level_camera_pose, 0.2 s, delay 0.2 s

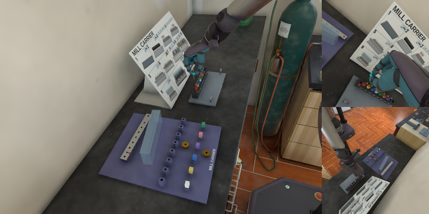R 68 515 747, -1 100 0, -93 -1 35, 0, tips 15 37 124, 16 59 125, 7 45 62, -10 43 56, -22 42 51. Base. Camera 673, -9 68 73, 99 13 0
R517629437499600500407499535000t500500500i500500500m500500500r500500500l500500500 B500500500

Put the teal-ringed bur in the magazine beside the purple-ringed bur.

R528628465498600500407498536000t501511496i501489496
